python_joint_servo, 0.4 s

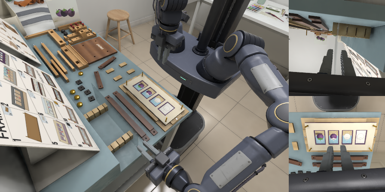R joints -36 23 12 115 -21 59 57, 299 5 224, 0 0 -100, -8 100 0, 14. L joints 44 75 39 60 12 76 -117, 560 194 76, 0 -97 -26, 100 0 -3, 16. Torso joints 537. Base. Camera 742 344 634, -47 -44 -77, -74 67 7
right.servo_j([-0.633, 0.409, 0.212, 2.004, -0.371, 1.033, 0.997])
right.gripper.move(0.014)
left.servo_j([0.772, 1.304, 0.683, 1.053, 0.207, 1.325, -2.041])
left.gripper.move(0.016)
torso.move(0.537)
base.move(0.000, 0.000, 0.000)

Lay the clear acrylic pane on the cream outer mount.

left.servo_j([0.749, 1.305, 0.690, 1.107, 0.214, 1.255, -2.036])
